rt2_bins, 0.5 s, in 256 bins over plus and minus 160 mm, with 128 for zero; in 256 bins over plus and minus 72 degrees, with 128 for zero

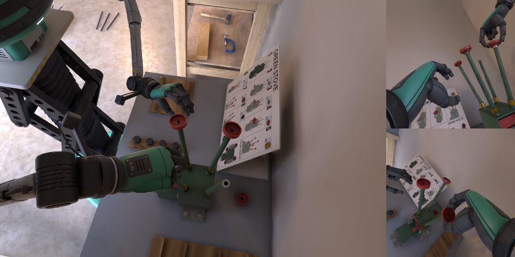R 432 -278 389, 18 16 -97, 85 47 23, 36, tips 15 20 124, 24 71 125, 6 72 125, -10 43 56, -22 41 51. L 430 -65 271, 76 -58 -30, -38 -1 -93, 54, tips 15 -12 124, 24 -81 125, 6 -81 125, -10 -40 66, -21 -39 60. Base. Camera 511 -445 883, -7 49 -87, 99 17 2

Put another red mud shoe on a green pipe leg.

0 129 127 127 126 130 128 198 126 123 130 128 131 129 129 131 129 128 128 128 128 128 128 128 128 128 128 128 128 113 128 128 128 128 128 128 128 128 128 128 128 128 128 128 128 128 128 128
